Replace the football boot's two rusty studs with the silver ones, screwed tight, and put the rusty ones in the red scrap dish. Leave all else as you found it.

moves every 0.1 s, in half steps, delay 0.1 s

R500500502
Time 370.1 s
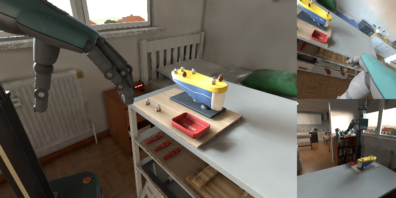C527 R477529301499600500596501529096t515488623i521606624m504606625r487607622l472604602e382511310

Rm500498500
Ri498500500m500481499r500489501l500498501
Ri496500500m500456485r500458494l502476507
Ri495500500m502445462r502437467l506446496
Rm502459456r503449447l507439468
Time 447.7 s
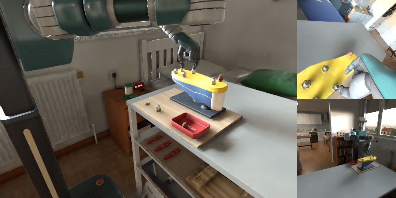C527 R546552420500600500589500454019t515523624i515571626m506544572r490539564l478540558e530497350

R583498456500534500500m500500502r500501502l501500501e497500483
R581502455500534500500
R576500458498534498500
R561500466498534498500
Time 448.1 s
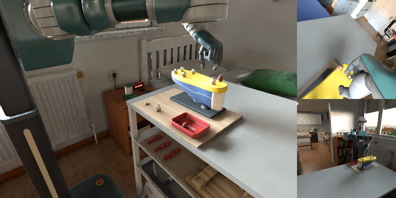C527 R565551410499600500574501432019t515523624i515571626m506544574r490540566l479539560e529496346

R545500475500532498500
R523500486500520498500
R505498495
hold
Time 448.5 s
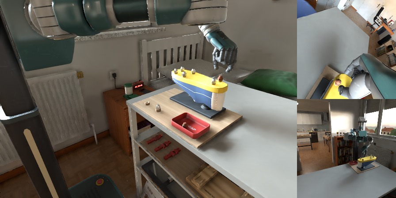C527 R573552406500600500560500420019t515523624i515571626m506544574r490540566l479539560e530497348

hold
R496520501t500502500i500497499
R494540501500502500500t501506499i501492498
R494542499t500502500i500498500
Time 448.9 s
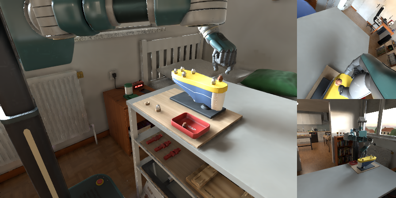C527 R573555406500600500560500420017t515524624i515569625m506544574r490540566l479539560e530497348

R496532499t500506499i500494499r500500499l500500499e501506506
R496520499t499500501i499501501r500500501l500499500e501502504
R496508501t500505500i500496500r500500501
Rt500503501i500497501r500500501
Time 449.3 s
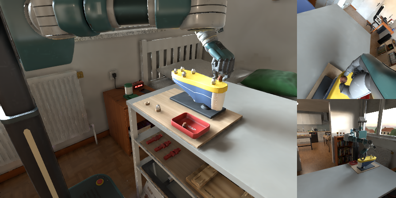C527 R573561405500600500559500419011t515528624i515565625m506544574r490540566l479539559e530500349

Rt500505500i500495500
Rt500504500i501495500
Rt500504499i501495499
Rt501517495i503483494m500500498r500501498l500501498
Rt503529488i505471487m500500497r500500497l501500497
R498500500500498500500t504534484i506467483m500500497r500500497l501500497
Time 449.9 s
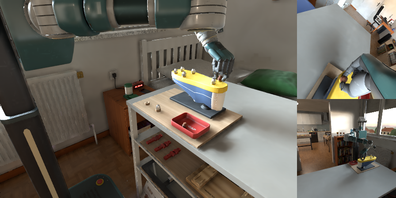C527 R573561405500600500559500419004t515533624i516560626m506544573r490540565l479539559e530500349

R498498500500484500500m500500497r500500497l501501497
R498498500500466500500t504534484i506466483m500500497r500500497l501501497
R498498500500436500500i507466482m500500497r500500497
R498498500500410498500t502533484m500500497r500500497l500500498
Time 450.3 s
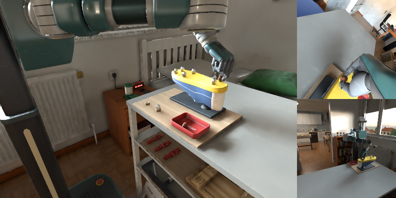C527 R573561405500600500573500432003t517534624i516560626m506544569r490540561l479540555e529500346

R498498502502398498500t500531485i507468484m500500497r500500497l500500498e471496412
R499498504502394500500t496529487i506470485m500500497l500500498
R499498504502394500500t493528488m500500497r500501498l500501498
R497498504502396498500m500500497
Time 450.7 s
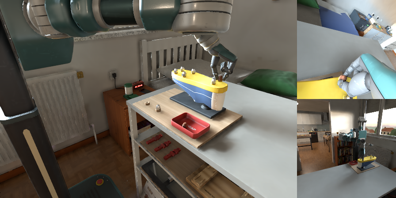C527 R573561405499600499600501501003t521535624i515560626m507544566r490540558l479540552e524499328

R497498504502406498500i506470486r500501499
R496498501502416498500t500527489i506472487m500501498r499501499l500501499
R496498499500420500500t502525490i505473488
R498498500500424500500t504524491i505475489r499501499
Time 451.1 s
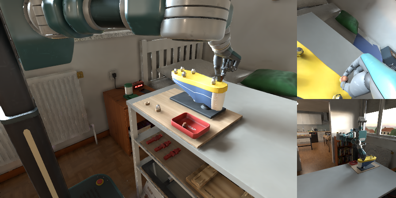C527 R573561406500600499577501564003t513534624i515560626m507545563r490541557l478541551e518500317

R500498500502428498500t504523491r500501499
R500498500502428498500i504476490r500502499
R500498502500426498500
R498498502500426500500t502526489i504474488
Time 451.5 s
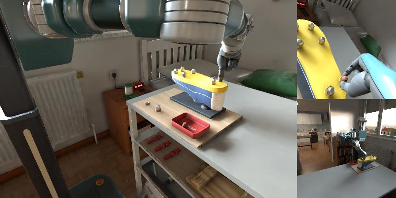C527 R574561405501600500531500595004t515534624i519560626m507545562r490543556l478542551e518501317

R496498501500416500500e528508550
R496498501498404500500t506525490
R498498502498396500500t507526489i502474487
R500498502500394500500t506527489e538508608
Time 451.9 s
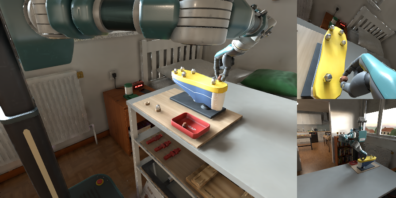C527 R573561406501600500467500594004t514534624i517560626m507545562r490543556l478542551e524504328

R498498502498394500500i504473487
R496498501498396500500t504526489i503473488
R496498499498414500500t501512496i501487496
R496498499496442499500t498500500i502500500
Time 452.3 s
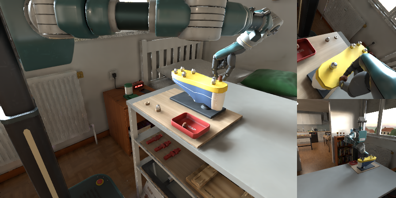C527 R573561406500600501411499545004t518534624i516560625m507545562r490543556l478542551e530505351

R496498499496478499500t497499500i502501500
R496498497496514499500t497498500i501501500e501496496
R497498495498554500500t498498500i501501500
R497498495498588500500t499496500i501503500
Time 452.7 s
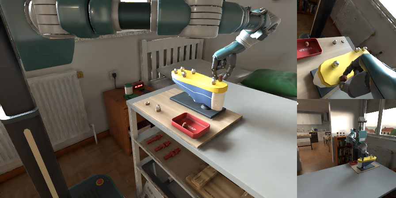C527 R573561406500600500408500540008t516532625i517563626m507545562r490543556l478542551e531505357

R496498497500604500500t499494500i499506499m500499505r500498504l500499504e478498391
R496498499500608500500i498506499m500498507r500499503l500499503
R496496499500608500500t500497500i498503500m500499508r500498507l501498506
R494498499502606500500i498500500m500500506r500499504l500500503
